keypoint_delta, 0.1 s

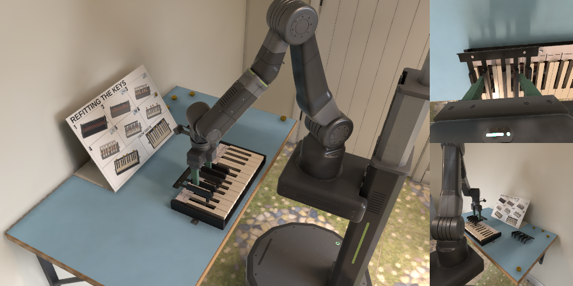R -33 894 946, 1 100 0, 45 0 89, 77. Base. Camera 1004, 1 63 78, 100 -1 0

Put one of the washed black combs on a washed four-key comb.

R507510498503501508495501490 B500500500
